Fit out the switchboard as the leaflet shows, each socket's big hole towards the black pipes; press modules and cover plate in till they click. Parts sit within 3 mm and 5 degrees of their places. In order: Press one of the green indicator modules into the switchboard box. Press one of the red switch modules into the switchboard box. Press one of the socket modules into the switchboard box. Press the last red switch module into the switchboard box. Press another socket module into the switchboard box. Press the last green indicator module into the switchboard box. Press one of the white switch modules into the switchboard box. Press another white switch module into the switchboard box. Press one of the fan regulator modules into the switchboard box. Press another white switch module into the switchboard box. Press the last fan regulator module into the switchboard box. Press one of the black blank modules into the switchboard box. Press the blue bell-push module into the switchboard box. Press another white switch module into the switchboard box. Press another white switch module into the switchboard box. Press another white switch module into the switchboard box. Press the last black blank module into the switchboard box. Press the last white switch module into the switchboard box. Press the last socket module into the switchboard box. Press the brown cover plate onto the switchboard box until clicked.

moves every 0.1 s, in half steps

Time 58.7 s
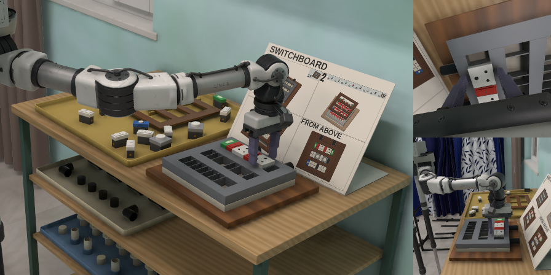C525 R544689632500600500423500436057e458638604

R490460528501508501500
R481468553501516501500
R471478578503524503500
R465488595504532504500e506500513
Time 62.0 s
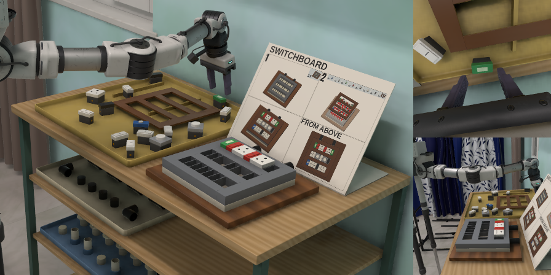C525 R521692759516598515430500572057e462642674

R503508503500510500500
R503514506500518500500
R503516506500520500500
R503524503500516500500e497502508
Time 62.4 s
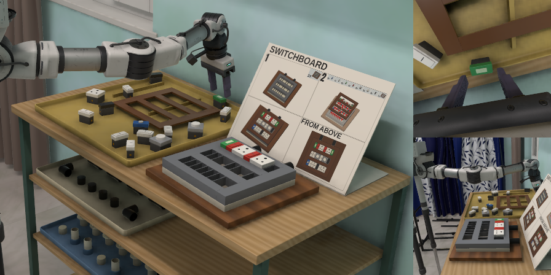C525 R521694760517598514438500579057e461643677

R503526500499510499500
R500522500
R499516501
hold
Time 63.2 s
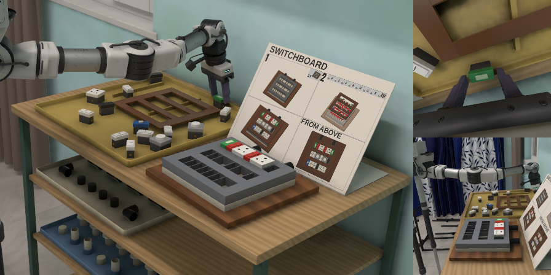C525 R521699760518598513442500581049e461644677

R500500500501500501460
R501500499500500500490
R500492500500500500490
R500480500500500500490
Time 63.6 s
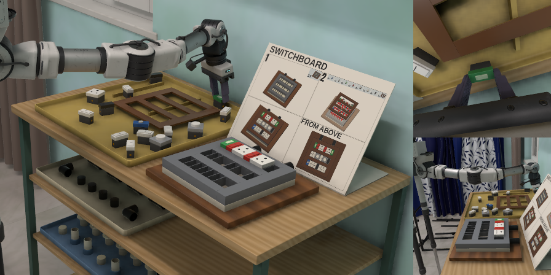C525 R521698760518598513442500581043e461644677

R500460500
R500440500
R500426492500506500500
R497424481500512500500
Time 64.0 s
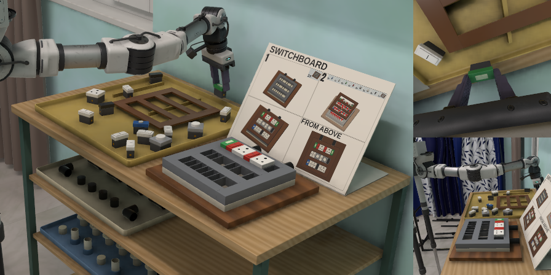C525 R521687759518598513443500582043e462639677

R496434457500518500500
R493448433499524501500e523478427
R493466409499528501500e527486402
R488482395499532501500
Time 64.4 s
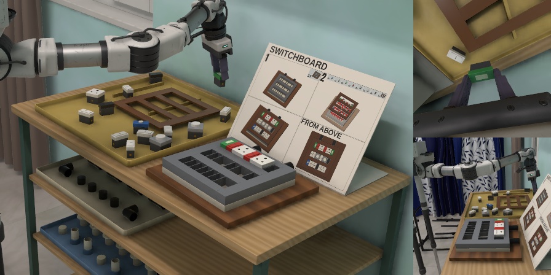C525 R520676747520597510457500590043e466634663

R491494386500534500500
R495500385500534500500
R502502384499534501500e502508404
R511500384499534501500e496502409
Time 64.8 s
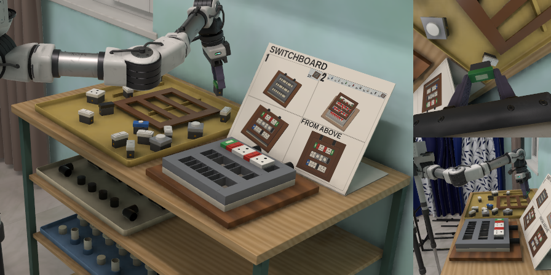C525 R518676723522597505480500598043e468637640

R518500386500534503500
R524500386500534503500
R528502388499534501500
R532502390499534499500e485498433
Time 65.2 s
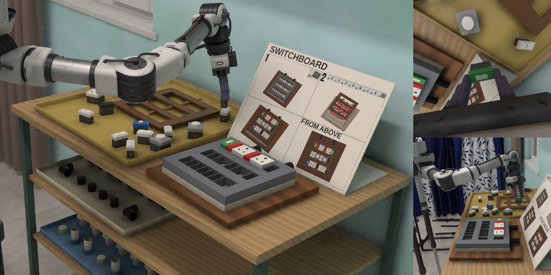C525 R523675699522598499505500600043e465639624

R536502391500534500500
R539500391500534500500
R540500393499534501500
R540500393499534501500e485496460
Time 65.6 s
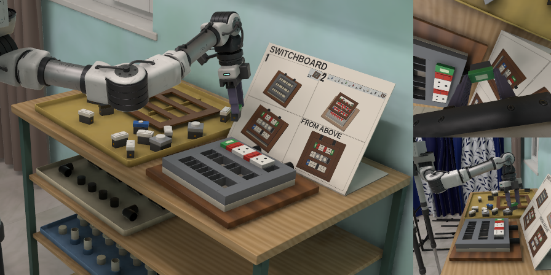C525 R531676676521598494530500596043e462639612

R539500394500534500500e486494464
R539500394499534499500e485496465
R539502394500534500500e489496473
R540502393500534500500e488496475
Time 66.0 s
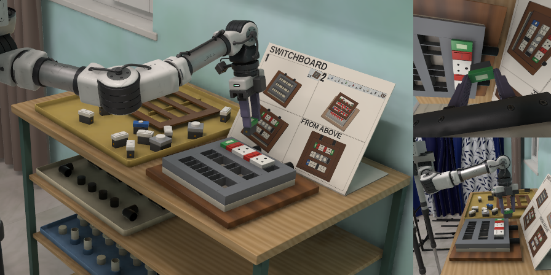C525 R539676654518598489552500585043e459638605

R539500394500534500500e491490481
R537504396497532500500e496488490
R534506410497528500500
R529510425499524499500
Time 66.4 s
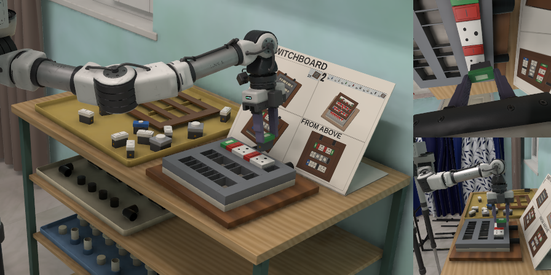C525 R547676632515598485570500571043e458636603

R519512447500518500500
R510514469500512500500
R505510487
hold
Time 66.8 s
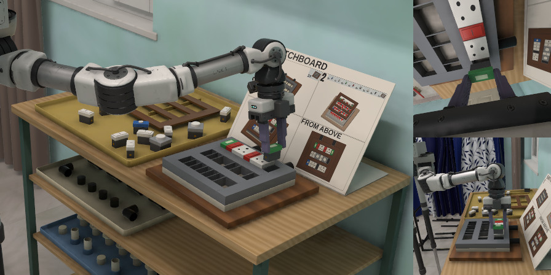C525 R550679624514598483577500564043e458637603

hold
hold
R504506499
R506514497
R506522497
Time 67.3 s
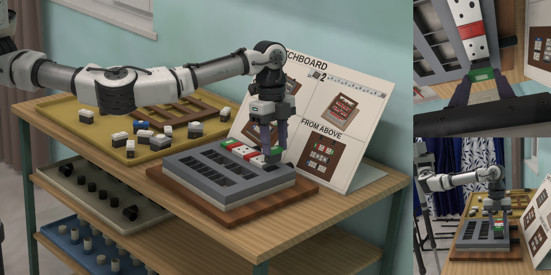C525 R550680624514598483577500564043e458638604

R501524499
R500528500
R500530500
R500532500
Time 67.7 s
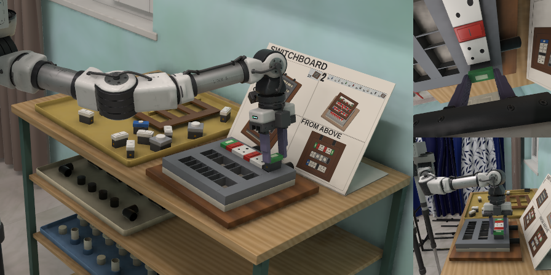C525 R551685624514598483577500564043e458640604

R500544500
R500556500e494522497
R500568500e494526497
R500570500e496528498
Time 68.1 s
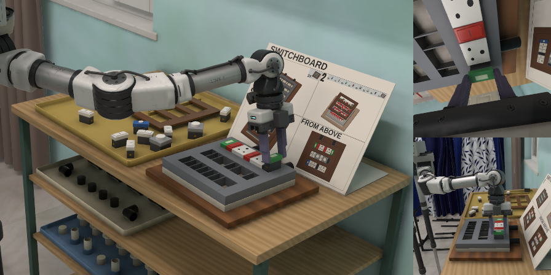C525 R550685624517597482577499564044e458640603

R501566499
R504550496
R504538496
R504536496
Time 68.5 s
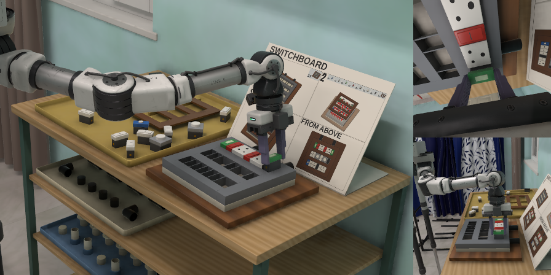C525 R550686625515597483577499564043e458641603

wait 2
R504532496
R504528496
R504518496
R504504496
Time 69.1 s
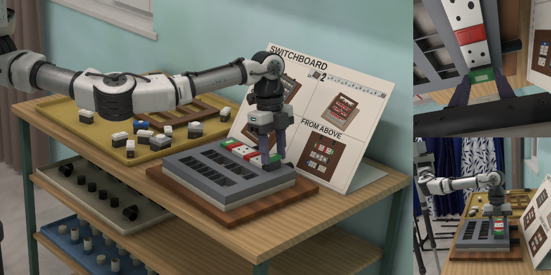C525 R550686624515598484577499564043e458641603

R504488496
R502474496
R500464500
R500468500
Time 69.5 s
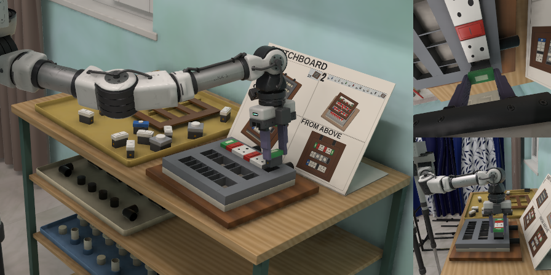C525 R551681624514598483577500564043e458639604

R500480500
R500488500
hold
hold
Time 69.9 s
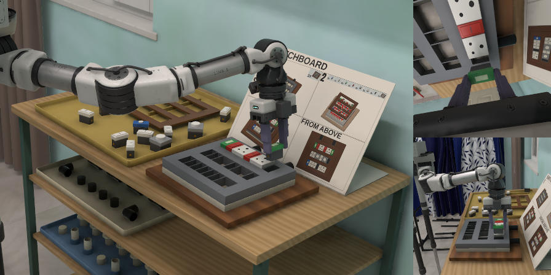C525 R551678624514598483577500564043e459637604

hold
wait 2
R500504500501500501500
R500506500503500503500
R500508500508500506500
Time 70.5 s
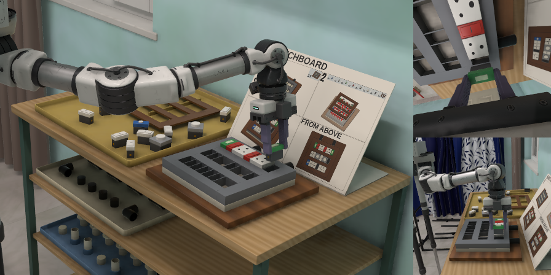C525 R551679624513598484577500564043e459637605

R499510501512500510500
R497510503515500513500
R498510504515500513500
R500508500511500509500
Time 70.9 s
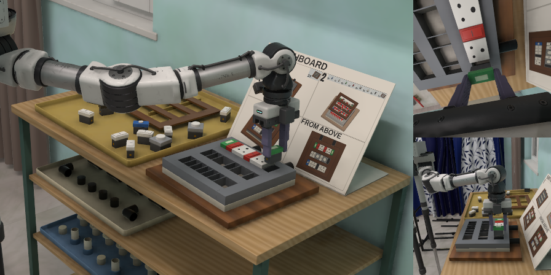C525 R551681624505600494577500564043e461637609

R500508500506500503500
hold
R500502500501500501500
hold
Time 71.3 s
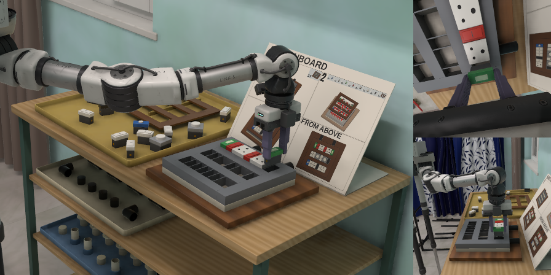C525 R551682624503600497577500564043e461638610

hold
hold
hold
R496504501e498496491
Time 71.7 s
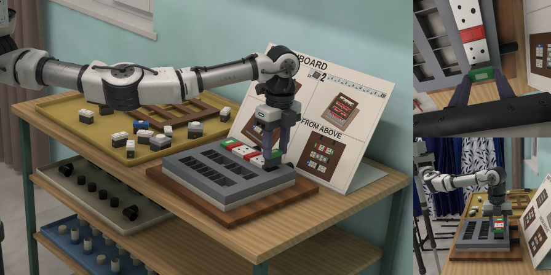C525 R551682624503600497577500564043e461637610

R496506501
R497508500
R501508501
R501510501
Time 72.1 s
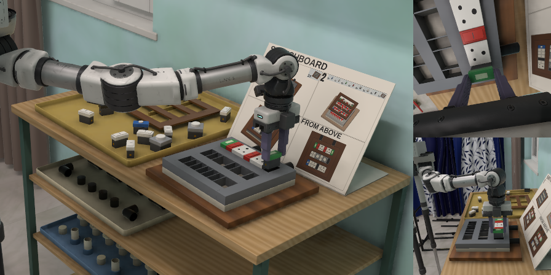C525 R550683624502600497577500564043e461637609

R500510500
R499510499
R500510500
R500510500
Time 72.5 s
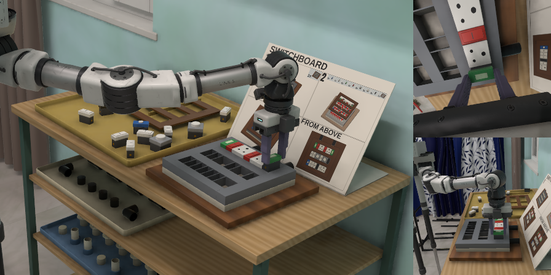C525 R550685624502600497577500564043e461639609

R500510500
R500508500
R500506500
hold
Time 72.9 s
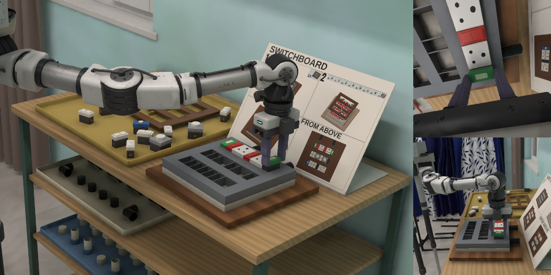C525 R550687624503600497577500564043e461639609

hold
R500506500
R500516500
R500528500
R500538500
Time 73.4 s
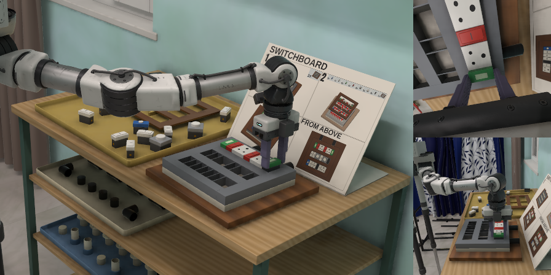C525 R550689624503600497577500564043e461641609

R500538500
R500538500
R500526500
R499514501
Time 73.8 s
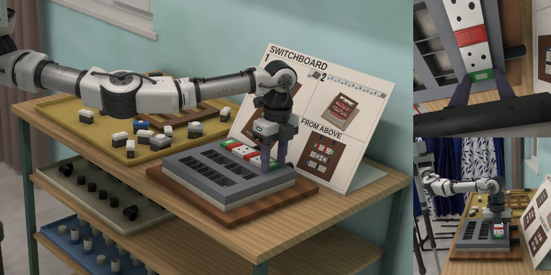C525 R550690624503600498577499564043e461642609

R499504501
R499502501
hold
hold
R499502501499500501514
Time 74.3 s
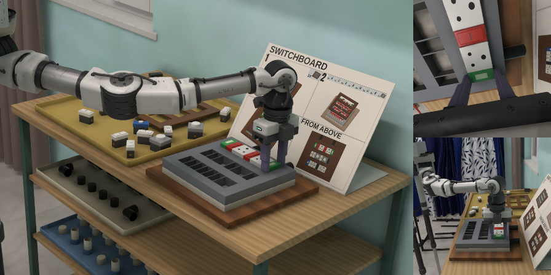C525 R550690624503600497577500564043e460642609

hold
hold
hold
hold
hold
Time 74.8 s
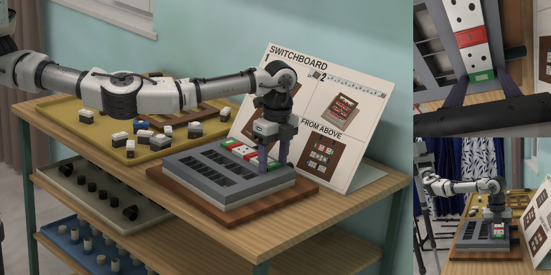C525 R550691625502600497577500564057e460642609

R501494499
R501486499
R497474503
R491462508501498499500
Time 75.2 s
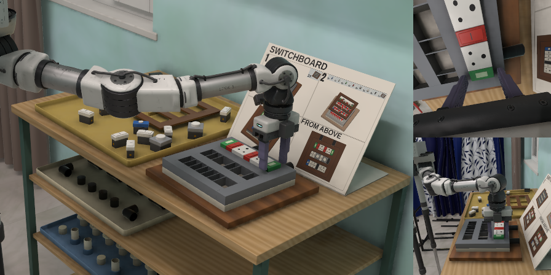C525 R550688625502600497577500564057e461641609

R478460523501492499500e490486474
R458470543500484500500
R439480561500476500500
R427490572501470501500
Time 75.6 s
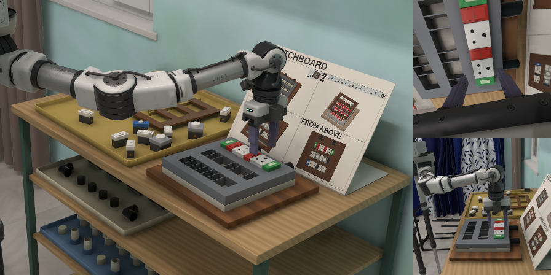C525 R542681633503600497570500572057e457640602

R424494577501468501500e480508467
R421496580501468501500e484490471
R420498581501468501500e486480475
R420498581503468503500e492480485
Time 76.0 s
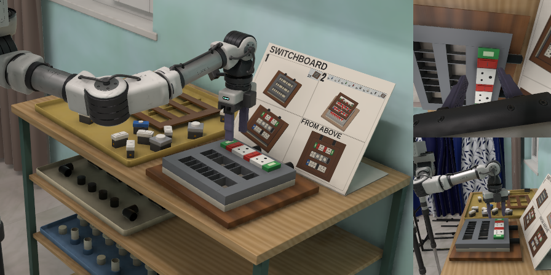C525 R525681649504600498551500586057e454640596

R420500581503468503500e499490496
R420502581500468503500e501500501
R420500581500468503500e508496512
R420498581501466501500e509474513
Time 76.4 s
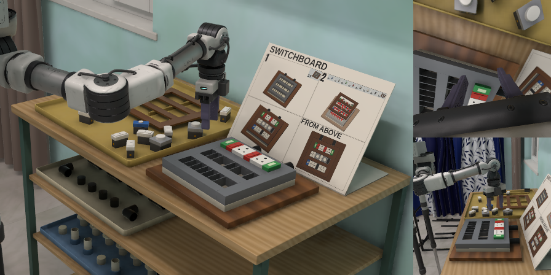C525 R508681666502600499530501595057e454638596

R420500581503466503500e512478519
R420502581503468503500e516488526
R423510579500470503500
R432518570500472503500
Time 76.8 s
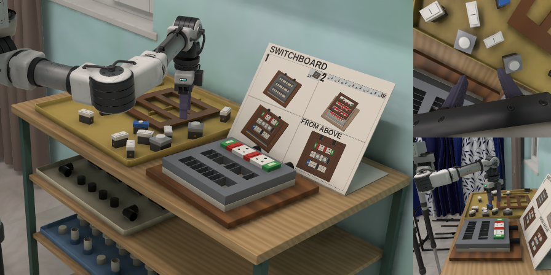C525 R492682683501600499507500600057e457635600

R447526554501476501500
R463540537501480501500
R479542522501484501500
R492534510500488500500e501510504
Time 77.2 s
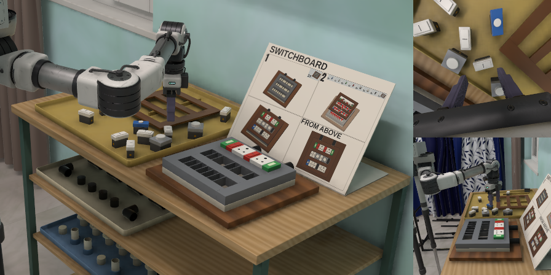C525 R483689691500600500492500600057e459640605

R499522501500494500500
hold
hold
hold
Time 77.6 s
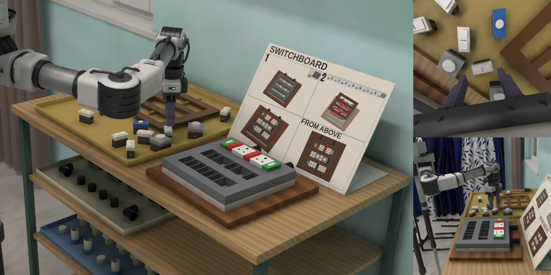C525 R483692692500600500489500599057e459641605

R500506500
R499516501
R499530501500498500500
R499538501
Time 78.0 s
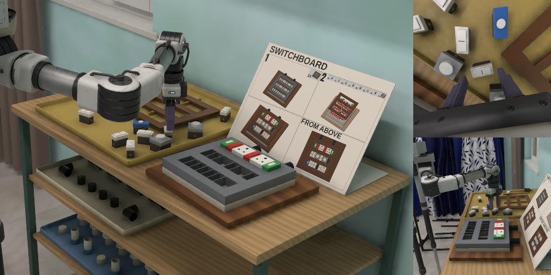C525 R483696692500600500488500599057e459642605

R499534501
R500522500
R499510499
R500504500
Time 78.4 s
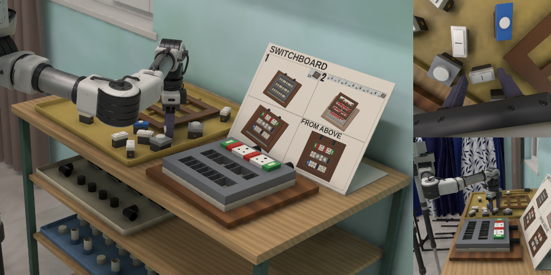C525 R482700692500600500488500599057e458645605

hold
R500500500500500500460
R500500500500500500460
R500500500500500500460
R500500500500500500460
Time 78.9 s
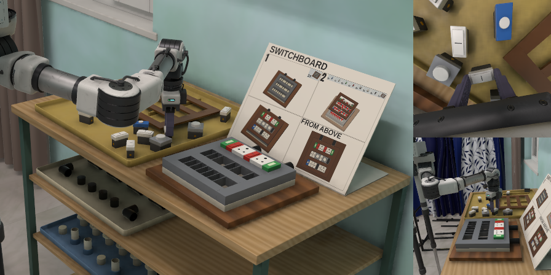C525 R482700692500600500488500599043e458646605

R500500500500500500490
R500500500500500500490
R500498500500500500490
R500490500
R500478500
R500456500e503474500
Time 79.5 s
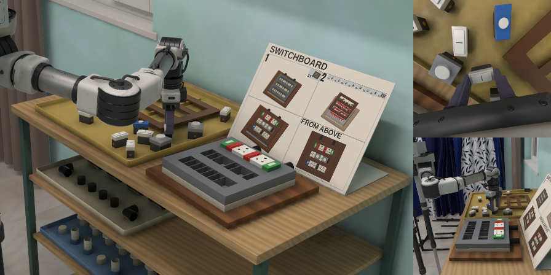C525 R483698692500600500488500599043e459645605

R500440500500498500500e504462502
R500436497500492500500
R502444496500484500500
R506454492500476500500
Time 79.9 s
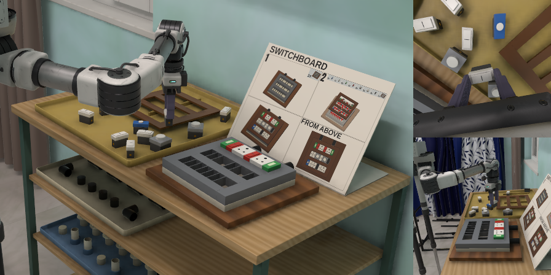C525 R483686691500600500483500598043e459638605

R509464486500468500500
R511470479500464500500
R514474477500462500500
R517480474500462500500e492488483
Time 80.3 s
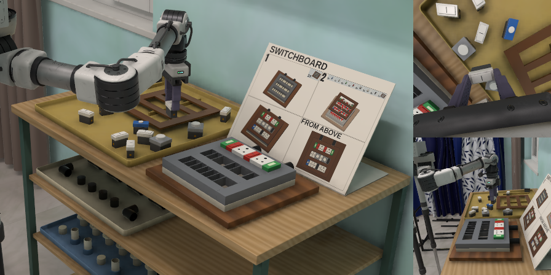C525 R485679688500600500459500591043e458635603

R517484471500462500500e492490480
R520488468500462500500e491496481
R520490468500462500500e489492483
R520494468500462500500e488472481
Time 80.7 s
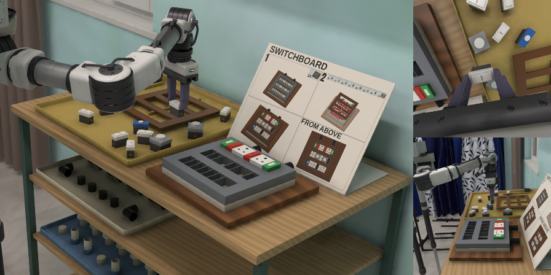C525 R489677681500600500435500576043e456634599

R519496467500460500500e485464478
R519496467500460500500
R521498467500462500500
R521500467500462500500
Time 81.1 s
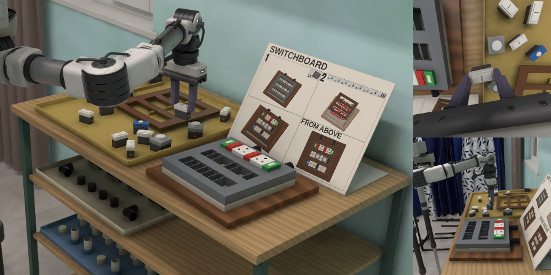C525 R493676674500600500416500555043e453630595

R520500468500462500500
R519500467499462499500
R520500466499462499500e489500485
R520500466500462500500e489496485
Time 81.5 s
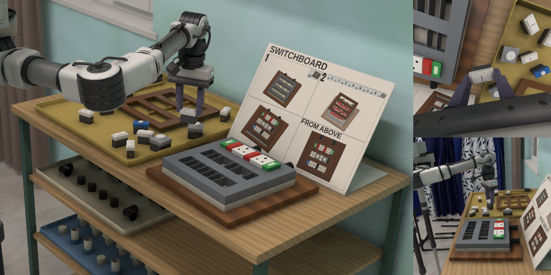C525 R497676667500600500404500529043e451631591

R520500468500462500500
R520500468501462499500
R520502468501462499500
R519500467500462500500
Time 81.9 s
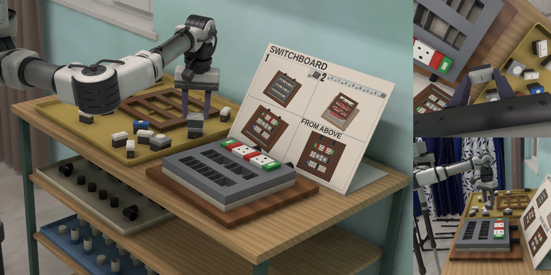C525 R501676661500600500400500502043e449632589

R519500467500462500500
R521502467500462500500e492498488
R521502467499462499500
R520502468499462499500
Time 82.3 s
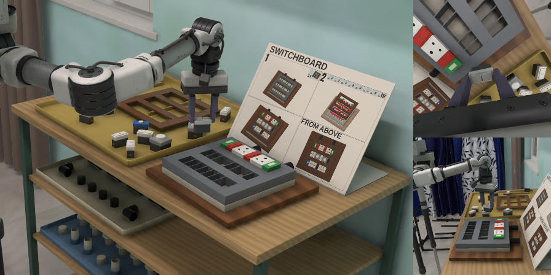C525 R506676654500600500403500474043e447632587

R517506468500462500500
R520504468500462500500
R520504468500464500500
R517506474500468500500
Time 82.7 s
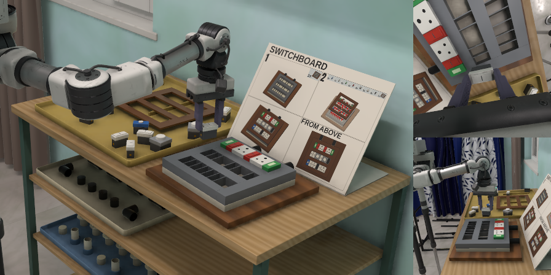C525 R510677647500600500414500449043e446633585

R511510479501474499500
R508510488501482499500
R505506493500488500500
hold
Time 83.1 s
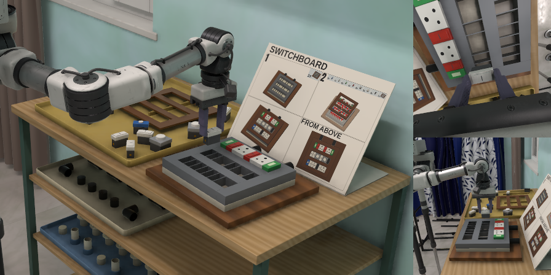C525 R511679644500600500423500437043e445634584

R500502500
hold
hold
R497502503
R493504504
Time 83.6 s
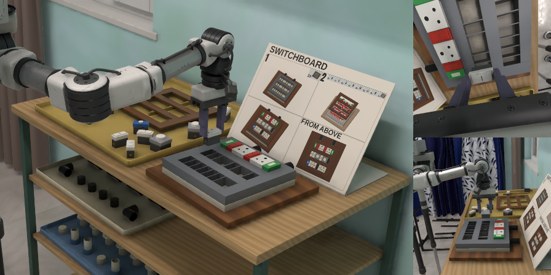C525 R511679644500600500423500436043e445635584

R493504504
R493506504
R496510504
R499516501
